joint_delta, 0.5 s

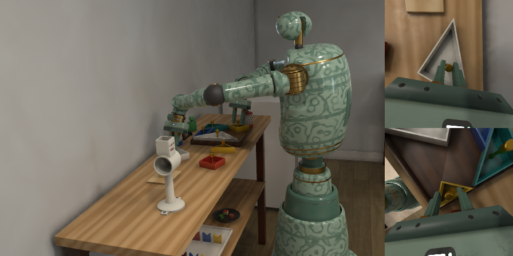R joints 78 53 -90 123 -130 79 -20, 403 -150 59, 11 29 -95, 94 -34 0, 40. L joints 91 28 -103 69 -144 103 89, 599 283 55, 11 41 -91, 97 -26 0, 17. Torso joints 342. Base. Camera -183 1963 709, 36 -89 -29, -93 -35 -7

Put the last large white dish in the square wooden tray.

R552541525524538537542500 L586538491617512544437483 T502 B500500500
